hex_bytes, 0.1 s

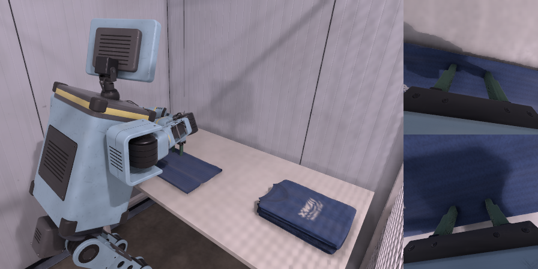R -273 744 1229, 1 100 0, 75 -1 -66, 61. L -137 744 1386, 0 100 0, 75 0 -66, 60. Base. Camera 1560, 1 41 91, 100 -2 0

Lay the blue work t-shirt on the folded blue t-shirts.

7FF80180580080080078D80980980A80080080073A800800800
